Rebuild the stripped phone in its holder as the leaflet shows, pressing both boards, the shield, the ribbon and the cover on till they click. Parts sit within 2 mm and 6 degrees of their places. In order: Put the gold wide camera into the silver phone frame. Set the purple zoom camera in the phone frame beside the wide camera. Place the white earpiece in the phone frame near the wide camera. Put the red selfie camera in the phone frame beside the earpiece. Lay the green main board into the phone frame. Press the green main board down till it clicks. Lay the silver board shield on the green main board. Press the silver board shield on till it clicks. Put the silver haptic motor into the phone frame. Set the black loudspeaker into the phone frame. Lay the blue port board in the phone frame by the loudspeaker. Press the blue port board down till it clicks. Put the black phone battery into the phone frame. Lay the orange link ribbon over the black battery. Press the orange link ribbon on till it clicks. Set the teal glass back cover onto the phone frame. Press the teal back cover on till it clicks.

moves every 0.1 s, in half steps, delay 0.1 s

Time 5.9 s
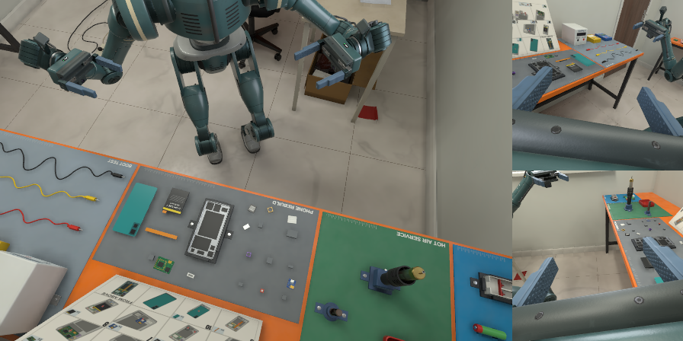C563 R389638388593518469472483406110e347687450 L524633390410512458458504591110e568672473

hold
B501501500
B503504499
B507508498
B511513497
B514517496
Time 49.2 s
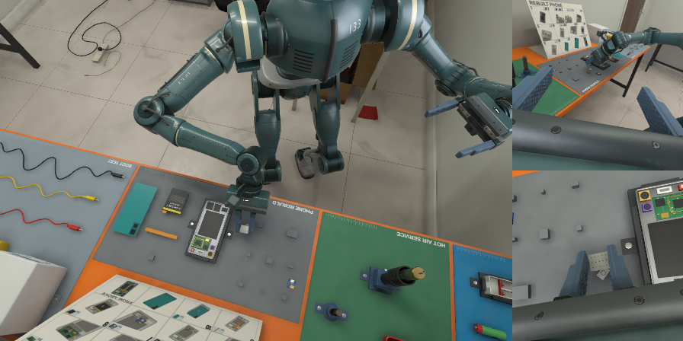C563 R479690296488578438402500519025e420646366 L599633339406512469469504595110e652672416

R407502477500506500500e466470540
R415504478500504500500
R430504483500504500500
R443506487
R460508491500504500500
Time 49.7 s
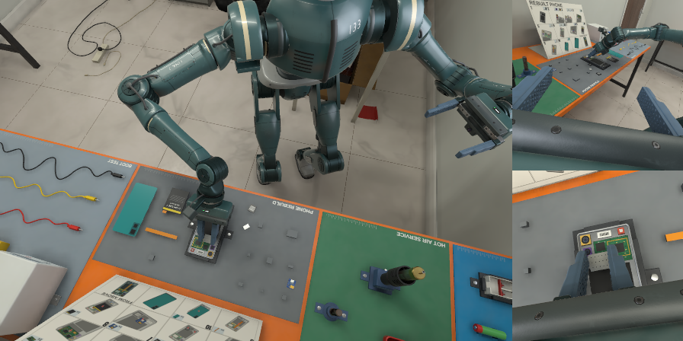C563 R455691289485578439403500524025e411639377 L599633339406512469469504595110e652672416

R475508494
R487504496
hold
R500500500
hold
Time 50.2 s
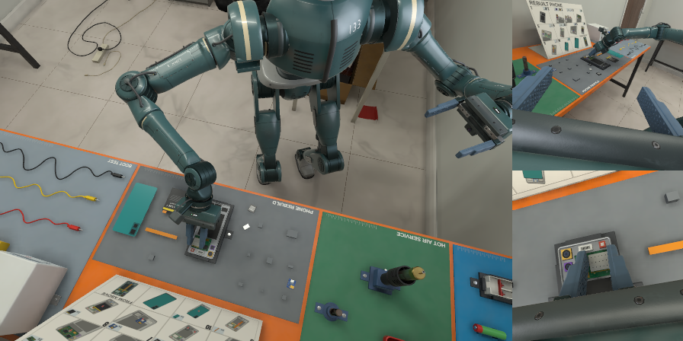C563 R448692288484578439403500525025e410638379 L599633339406512469469504595110e652672416

hold
R500504500500500502500
R502508500
hold
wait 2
R500500500500500500510
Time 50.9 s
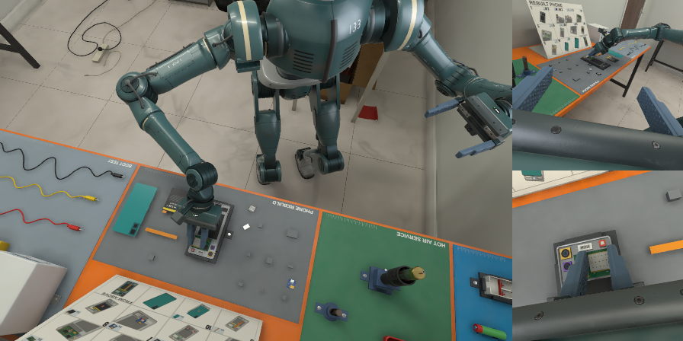C563 R449693288483578439403499525025e410639378 L599633339406512469469504595110e652672416

R500500500500500500505
hold
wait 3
R500498500
R500496500500500500482
hold
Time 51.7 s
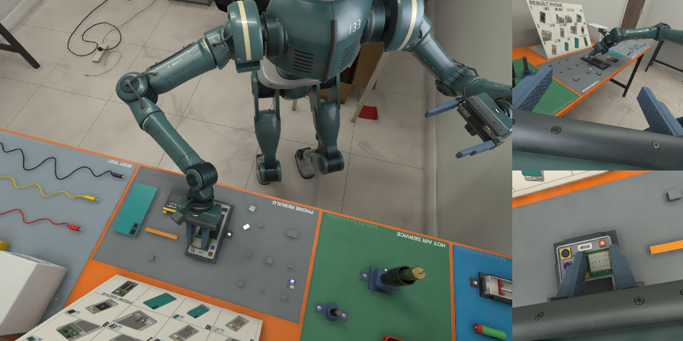C563 R449693288483578439403499525030e410639378 L599633339406512469469504595110e652672416

hold
hold
hold
R500502500
R500506500
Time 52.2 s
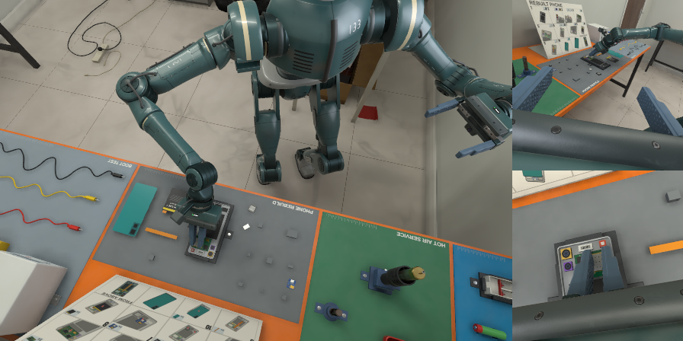C563 R449693288483578439403499525012e410639378 L599633339406512469469504595110e652672416

R500514500
R500518500
R498524502
R498530502
R498532502
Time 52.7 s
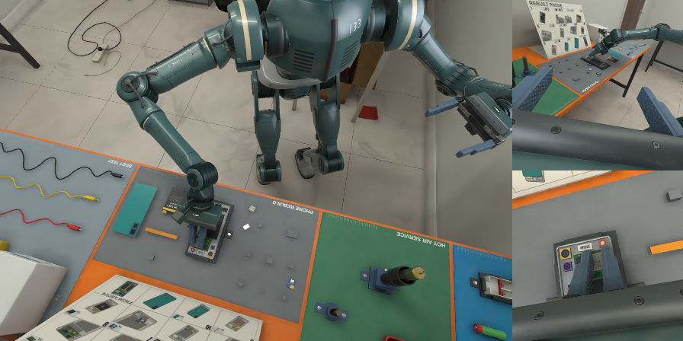C563 R449694288483577438403500525012e410639379 L599633339406512469469504595110e652672416

R498534500
hold
hold
R500510500
R502490502506496499517
R517478507504484499500
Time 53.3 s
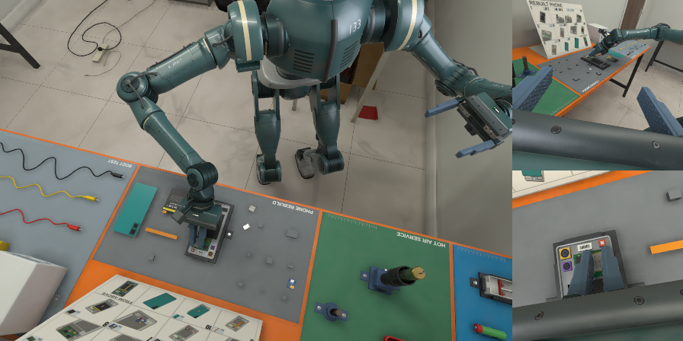C563 R449694288483577439403499525012e410639379 L599633339406512469469504595110e652672416

R537474512502470500500
R551484516502464500500
R558492521502462500500
R563496524500462500500
R567500525500464500500
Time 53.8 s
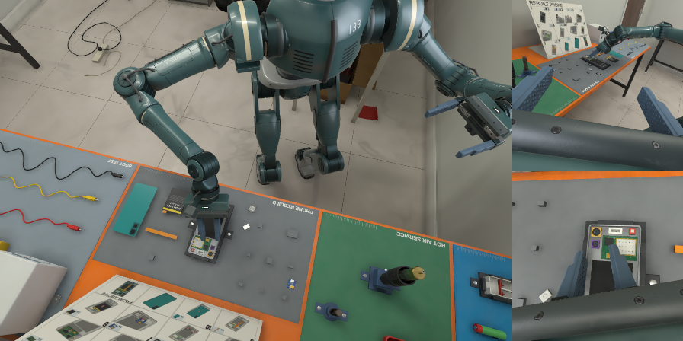C563 R462689293504578438400499492029e409637381 L599633339406512469469504595110e652672416

R567504523502464500500
R567506523502462500500
R563510524502464500500e503496491
R557514523502466500500e506500489
R543516515502468500500
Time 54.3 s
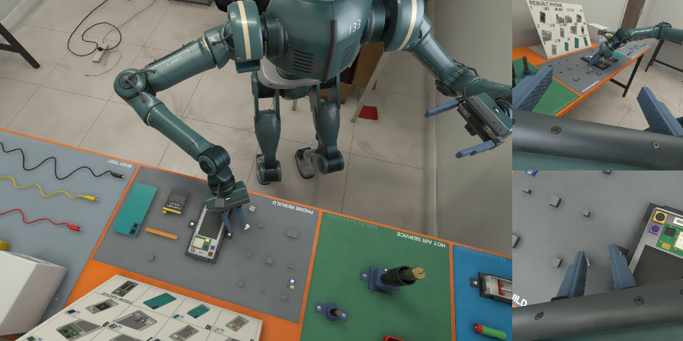C563 R480691300525579444409499459029e410637379 L599633339406512469469504595110e652672416

R528520511502474500500
R513512504500486500500
R504504501
hold
hold
R500508498
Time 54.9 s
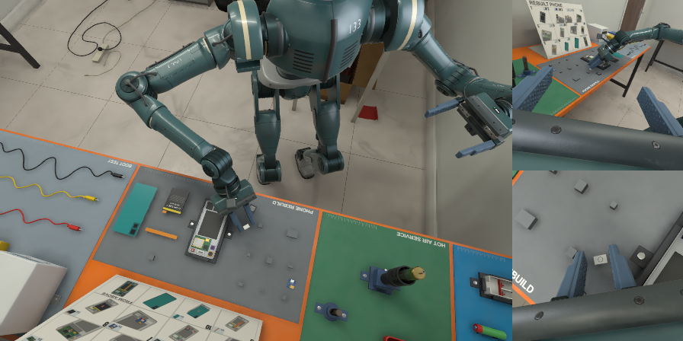C563 R484694301531580448415500448029e410638379 L599633339406512469469504595110e652672416

R501514496
R501516496
R501512496
hold
R500502500
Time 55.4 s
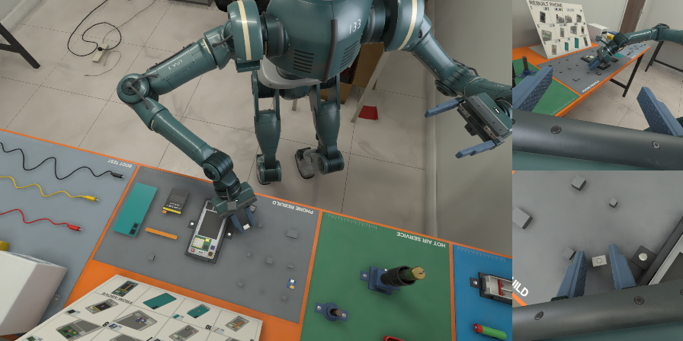C563 R484697300531580448414500448029e411639378 L599633339406512469469504595110e652672416

R500500500500500500486
hold
R500500500
hold
R500500500500500500496
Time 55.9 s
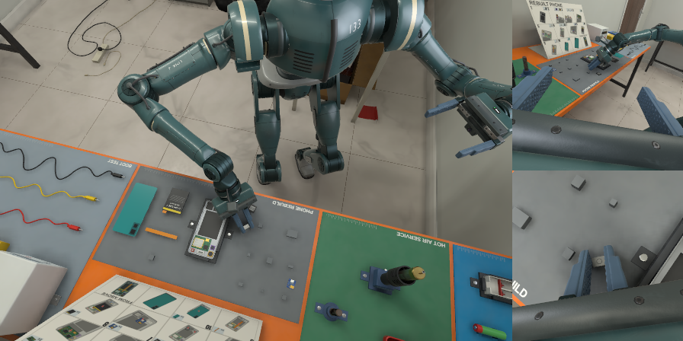C563 R484697300531580448414500448017e411640378 L599633339406512469469504595110e652672416

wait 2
R500486502
R498474502500502500500
R491472506500514500500
R483478509500528500500
R476484514500536500500
R471490519500536500500
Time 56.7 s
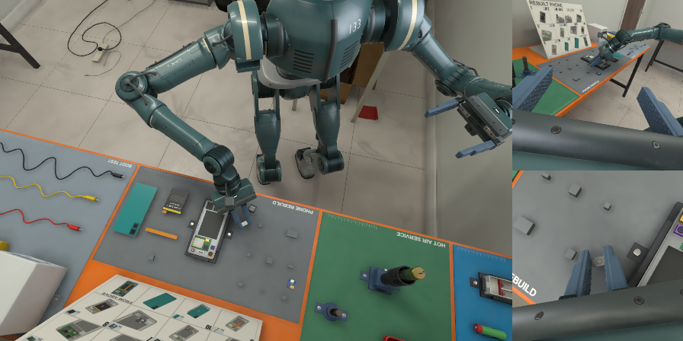C563 R482691301525579445409500458017e410638379 L599633339406512469469504595110e652672416

R467494522500536500500
R468498524500536500500
R468500524500536500500
R467502522500536500500
R467504522500536500500
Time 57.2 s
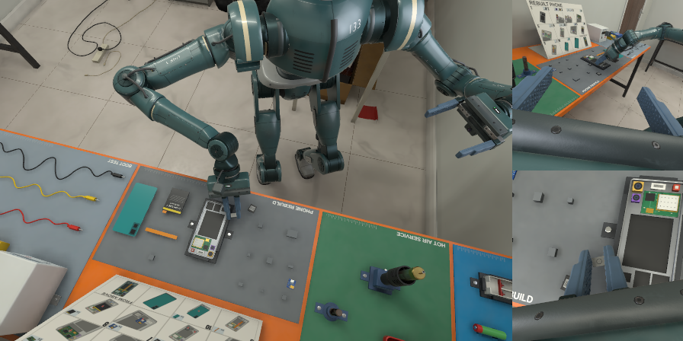C563 R473690307505579439400500491017e408637382 L599633339406512469469504595110e652672416

R471508521500534500500
R476510516500532500500
R482512511500530500500
R491510508502518502500
R498504502
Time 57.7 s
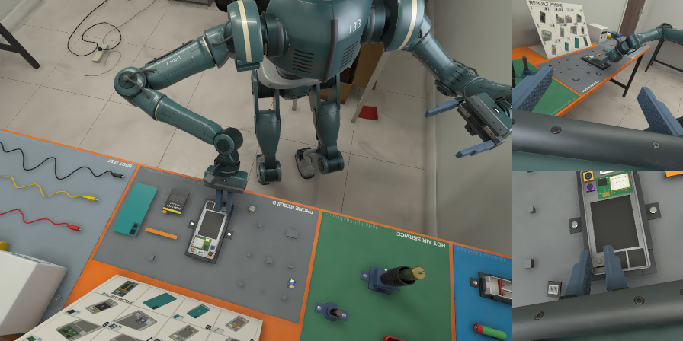C563 R466692312486579440403500523017e409638382 L599633339406512469469504595110e652672416

R500500500500500500500
hold
hold
R500504498
R500506498
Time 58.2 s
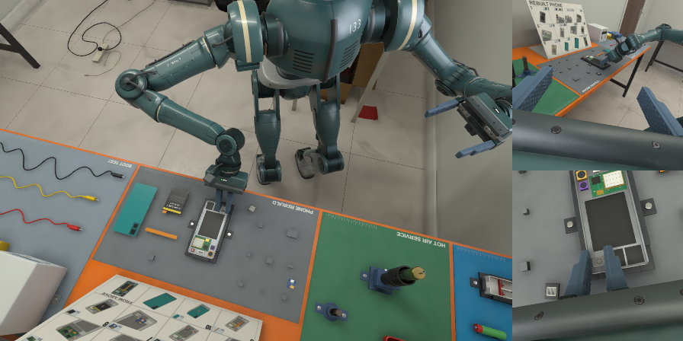C563 R466692312484579441403500525017e409639381 L599633339406512469469504595110e652672416

R502504500
hold
hold
R500500500
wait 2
R500500500500500500510
R500500500500500500505
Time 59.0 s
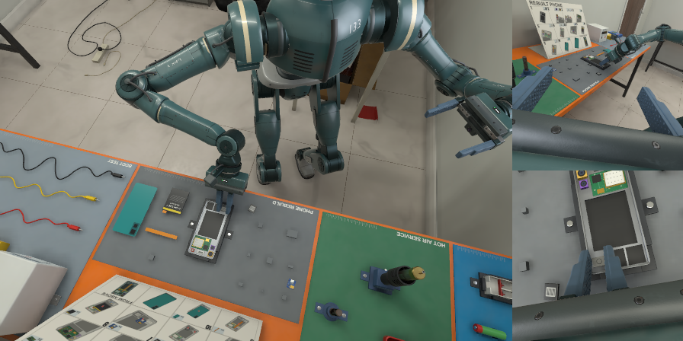C563 R466693312484579441403500525017e409639381 L599633339406512469469504595110e652672416

hold
hold
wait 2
R500494500
R502486500500500500510
R519480503500506500500
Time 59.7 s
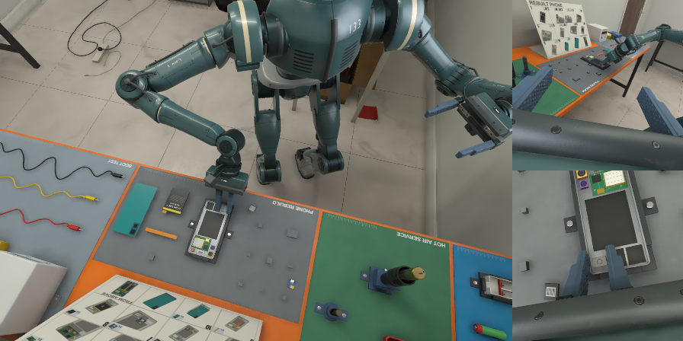C563 R466692312484579441403500525022e409639381 L599633339406512469469504595110e652672416

R537480506500512500500e525516457
R558488508500516500500e542528436
R570498508502518500500
R566508509502518500500
R554514507500514500500
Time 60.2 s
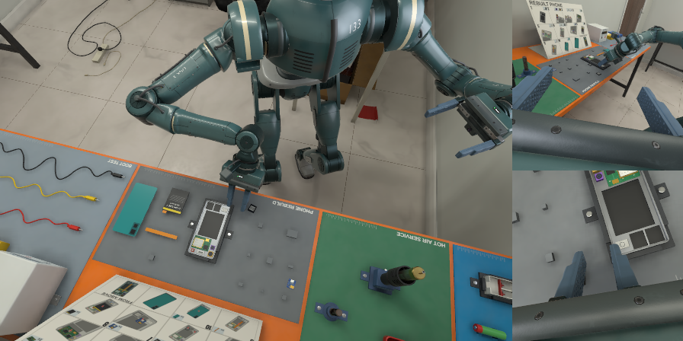C563 R480689314477580444407500537032e421647365 L599633339406512469469504595110e652672416

R535520504500510500500
R521520503500508500500
R511514502
hold
hold
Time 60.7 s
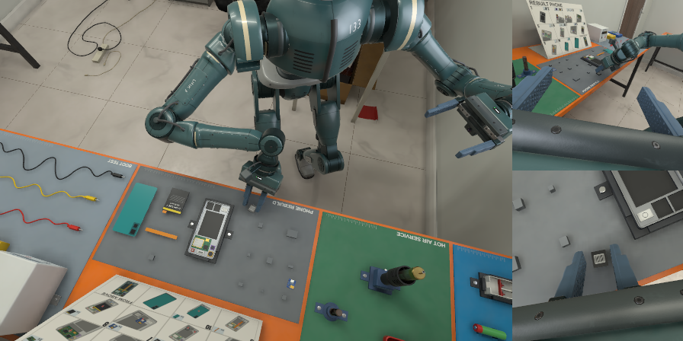C563 R487693315473580446410500544032e428652360 L599633339406512469469504595110e652672416

hold
hold
R497508496
R495514493
R497516494502502500500
R499514496
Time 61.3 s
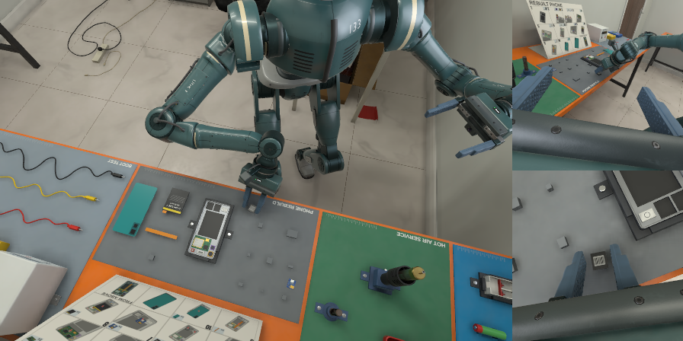C563 R486695314473580446410500544032e427652361 L599633339406512469469504595110e652672416

hold
hold
R500500500500500500486
hold
hold
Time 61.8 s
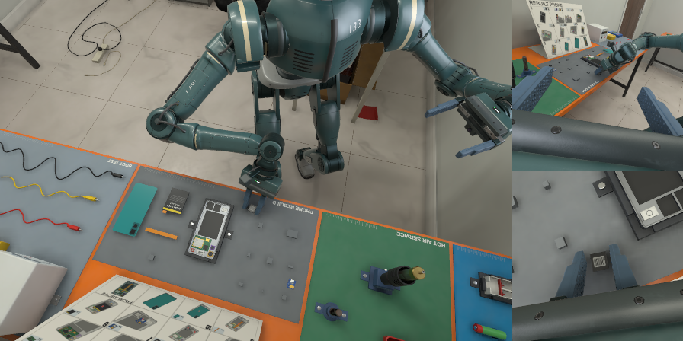C563 R486697314473580447411499545026e428653361 L599633339406512469469504595110e652672416

hold
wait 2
R500486500500500500497
R496472501500498500497
R480470501498494500500
R458476503500490500500
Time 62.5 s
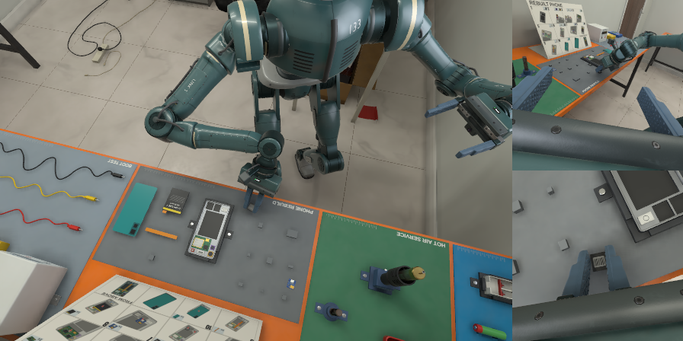C563 R484692314474580446410499543020e426651362 L599633339406512469469504595110e652672416

R432484503500488500500
R415490502500486498500
R416498504500486498500
R423500503500486500500
R434504503500488500500
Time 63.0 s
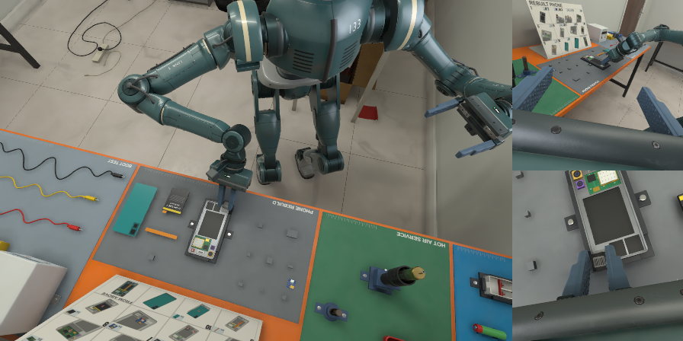C563 R466690315481580443405500533020e411640378 L599633339406512469469504595110e652672416

R446506503500492500500
R464510502500494500500
R478512500500494500500
R490508500
hold
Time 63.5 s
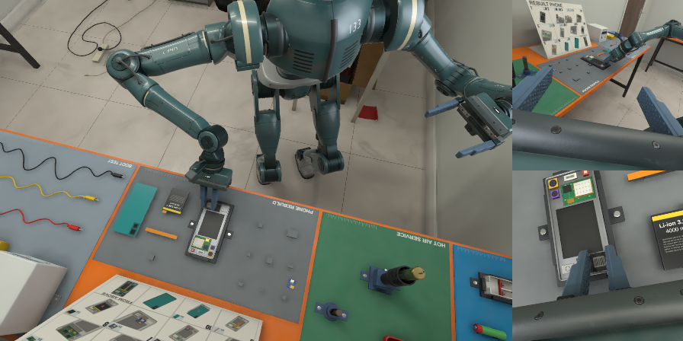C563 R454692315485580442403500525020e404631391 L599633339406512469469504595110e652672416

R500500500
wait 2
R502504500
R502506500
hold
R500502500
hold
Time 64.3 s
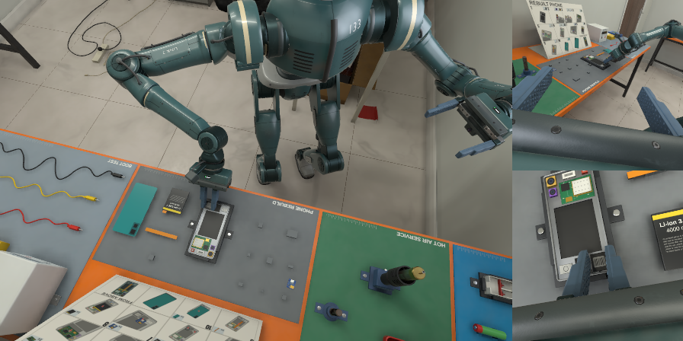C563 R455693315485580442403500525020e404631391 L599633339406512469469504595110e652672416

hold
hold
R500500500500500500505
hold
hold
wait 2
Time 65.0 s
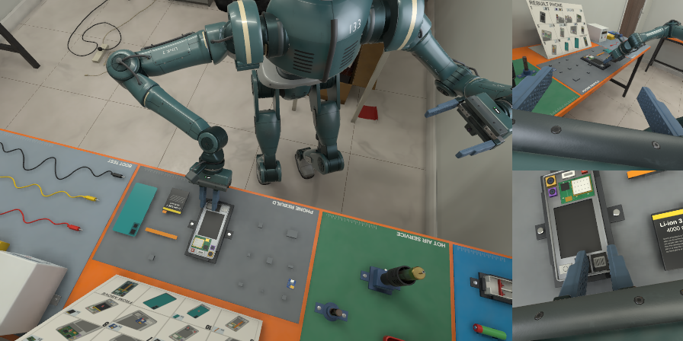C563 R455693315485580442403500525025e404632391 L599633339406512469469504595110e652672416

hold
R500492500
R504486497500500500506
R518484485
R535486470500502500500
R553488453498504500500
R567490438e546544413
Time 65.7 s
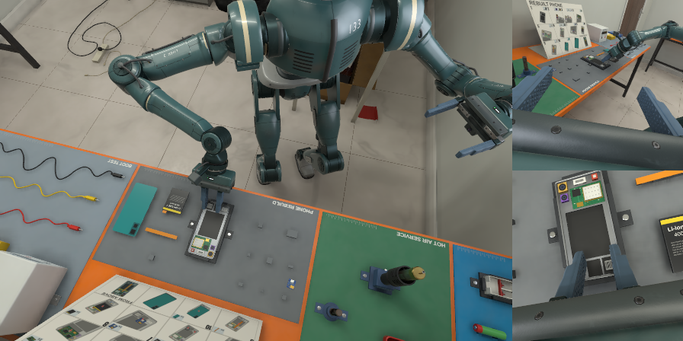C563 R460690310484580442404500526031e408637382 L599633339406512469469504595110e652672416

R574496433498504500500
R574496433
R574498435498504500500
R576498432
R576502432498502500500
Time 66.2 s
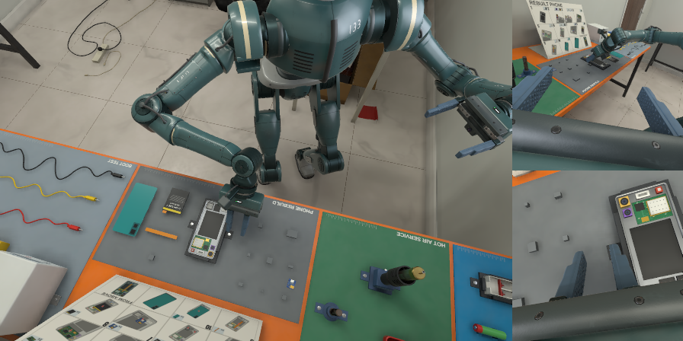C563 R478689294482579441404500529031e422646363 L599633339406512469469504595110e652672416

R574502433498502500500
R574502435498504500500
R574504435498504500500
R571508437
R563510443498502500500
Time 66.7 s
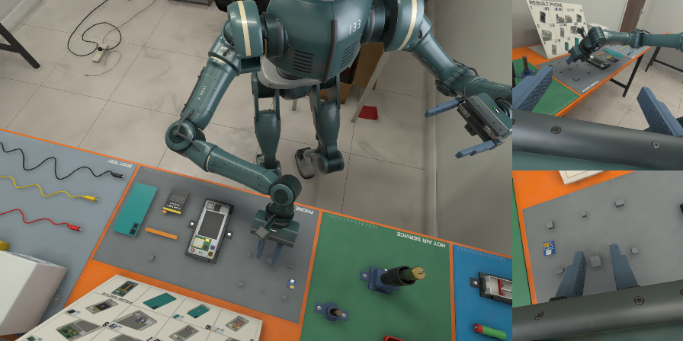C563 R501690274479578441406500533031e451651345 L599633339406512469469504595110e652672416

R552510451496502501500
R544510460496502501500
R530514473
R519516481
R509510490
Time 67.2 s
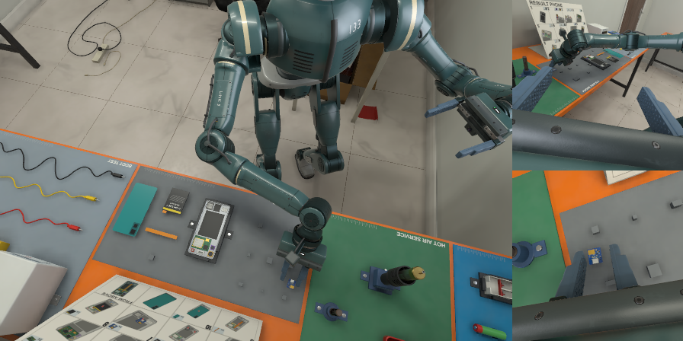C563 R514693263478577441406500535031e466651341 L599633339406512469469504595110e652672416

hold
R500500500500502500500
hold
hold
R495506495
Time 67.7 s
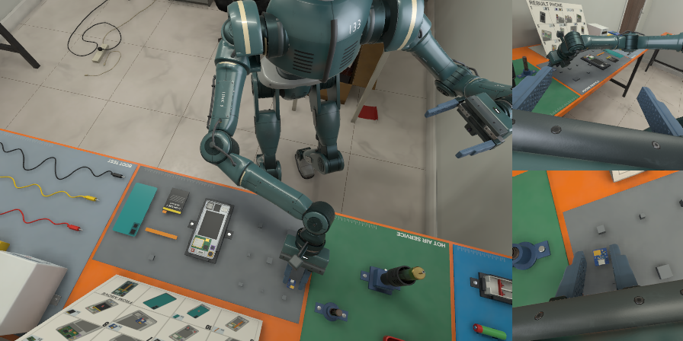C563 R515694263477577441406499535031e467651341 L599633339406512469469504595110e652672416

R492514491
R495518493
R499514496
hold
R500502500
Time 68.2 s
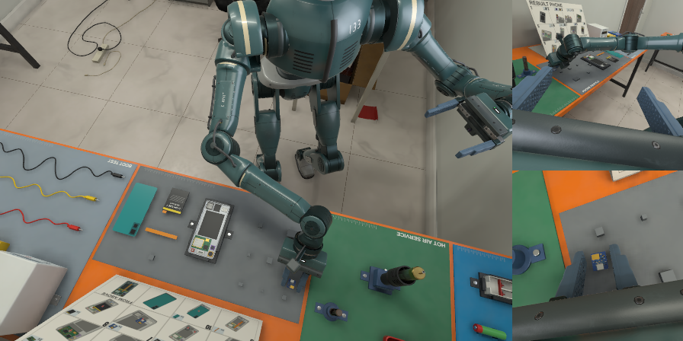C563 R514697261477577441406500535031e467652341 L599633339406512469469504595110e652672416

R500500500500500500486
hold
hold
hold
R500500500500500500496
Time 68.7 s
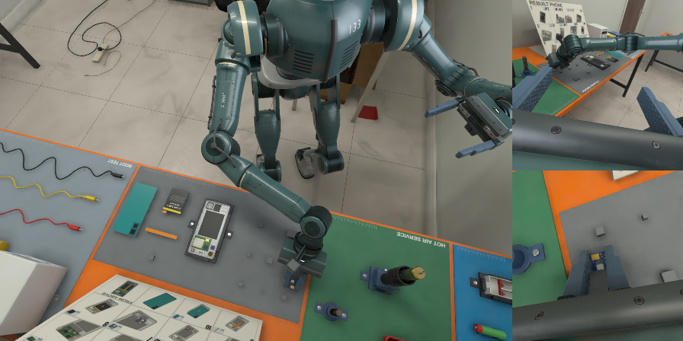C563 R514697261477577441406500535019e467652341 L599633339406512469469504595110e652672416

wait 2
R500486500
R496474503
R484472515500498498500
R469480532e447490509
R451488549500496500500
R439490561
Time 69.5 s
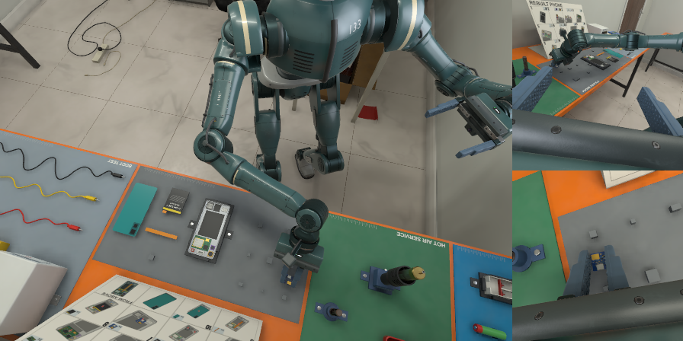C563 R509691266479577440406501534019e456650343 L599633339406512469469504595110e652672416

R432494568500498500500
R431498571500496500500
R431500571502496502500
R430500569502498502500
R430500569500498500500
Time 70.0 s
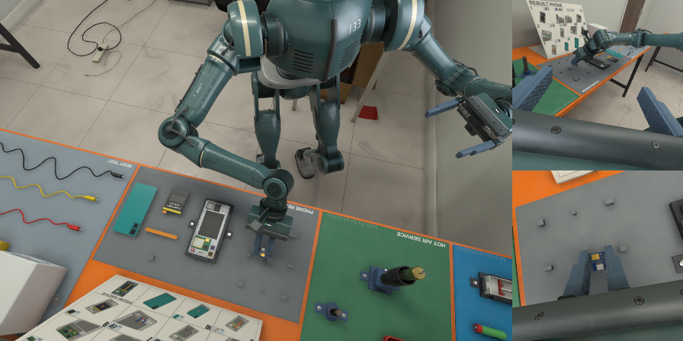C563 R492690283481577439405500530019e437650352 L599633339406512469469504595110e652672416

R428502569500496500500
R430504569
R432504568502498500500
R440504563502498500500
R446504554500498500500
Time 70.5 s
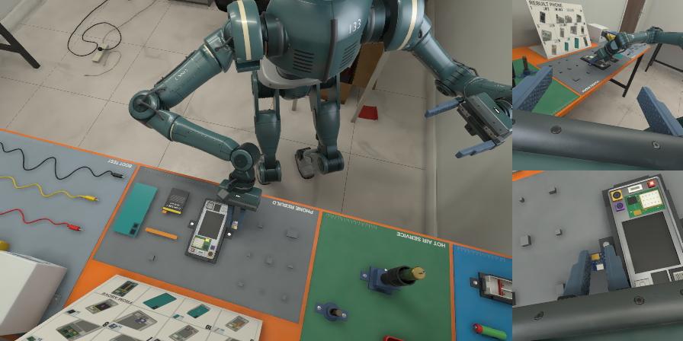C563 R471690303483577439404500528019e413642375 L599633339406512469469504595110e652672416

R455506544500498500500
R464508537500496502500
R474508527
R482508515
R491506508
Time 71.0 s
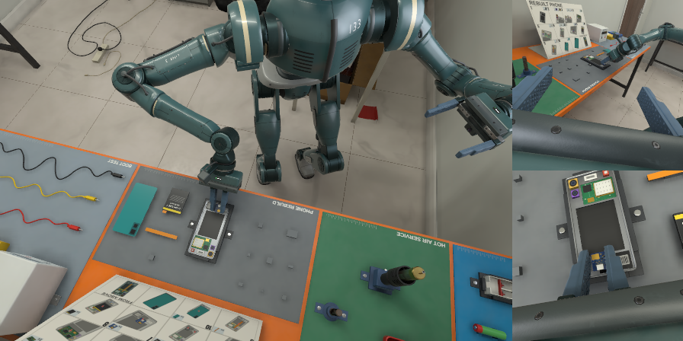C563 R461692313484577438403500525019e407636385 L599633339406512469469504595110e652672416

hold
hold
R500502498
R500506498
hold
hold
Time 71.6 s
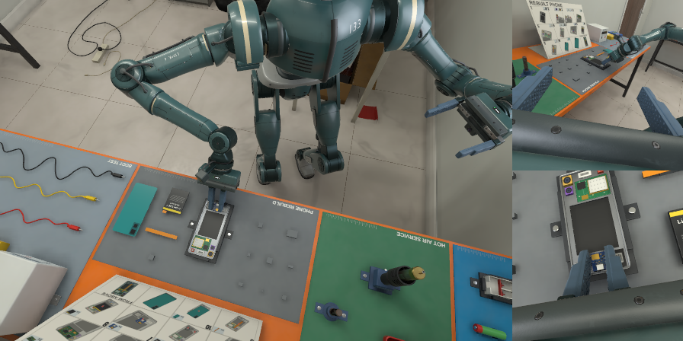C563 R460693314484577438403500525019e406636386 L599633339406512469469504595110e652672416

hold
hold
R500498500500500498500
hold
R500500500
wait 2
R500500500500500500510
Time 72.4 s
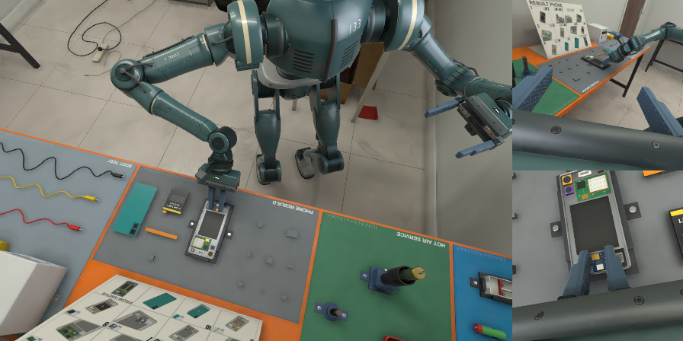C563 R460693314484577438403500525019e406635387 L599633339406512469469504595110e652672416

R500500500500500500505
hold
hold
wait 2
R500500500500500500476
hold
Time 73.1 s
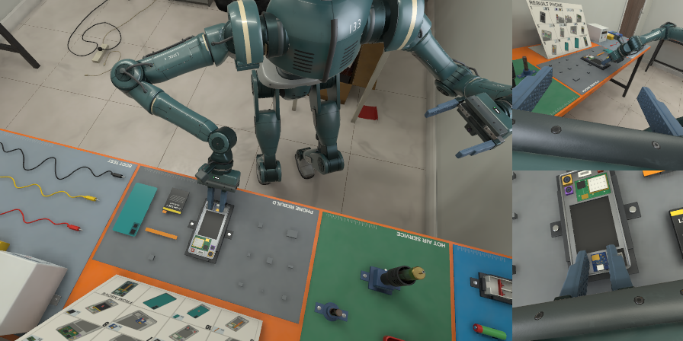C563 R460693314484577438403501525024e406635387 L599633339406512469469504595110e652672416

hold
hold
hold
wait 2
R500504498
R500508498
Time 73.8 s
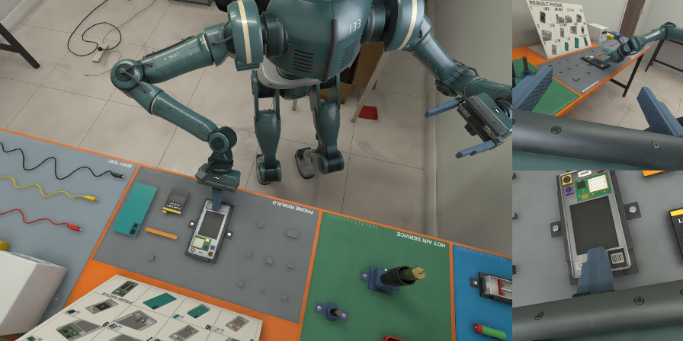C563 R460693314484577438403501525000e406635387 L599633339406512469469504595110e652672416

R500514500
R500520502
R500526502
R500530502
R500532502
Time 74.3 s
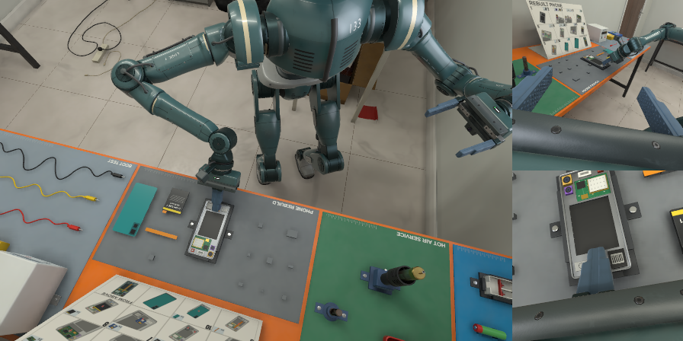C563 R460694313484576437403501525000e406636387 L599633339406512469469504595110e652671416

R500534502
hold
hold
R500512502508498499500
R498490502508498499540
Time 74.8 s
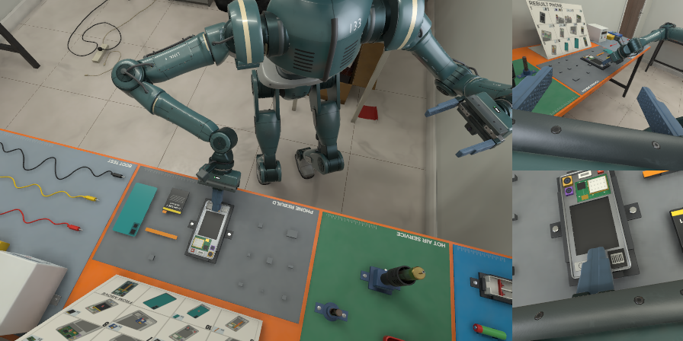C563 R460694313484575436403500525000e406636387 L599633339406512469469504595110e652672416

R483476505506500499540
R461470509502502500540
R437480513502502498540
R418488516502500498540
R414494519502500500540
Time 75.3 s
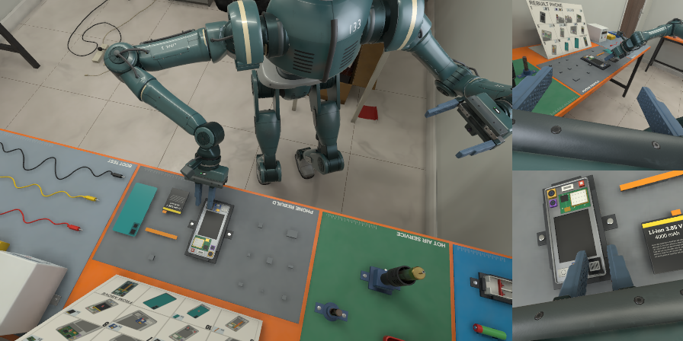C563 R450689316484578439403500526030e403629394 L599633339406512469469504595110e652672416

R420500518502502500534e494458562
R431506514
R443508512
R459512511502500502500
R473514507
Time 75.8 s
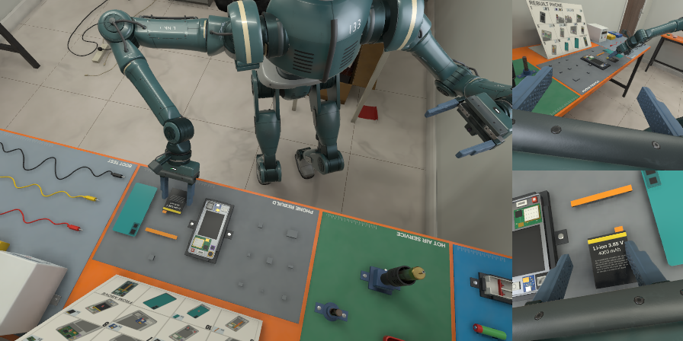C563 R430690320484579440404500526068e402616411 L599633339406512469469504595110e652672416

R488510502
hold
R500500500
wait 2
R500508498
R500516498
R500518498
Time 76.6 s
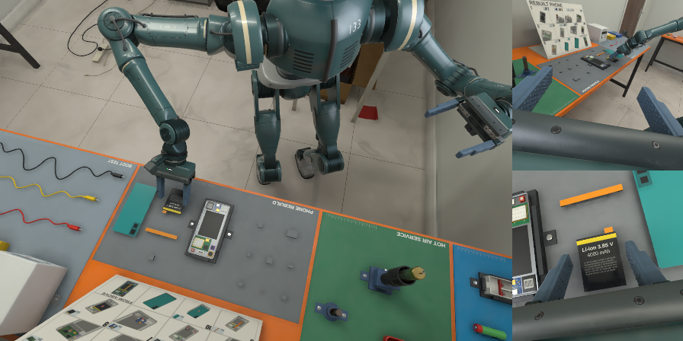C563 R428693320484579441404500526068e402617410 L599633339406512469469504595110e652672416

R500516498
hold
hold
hold
R500500500500500500487
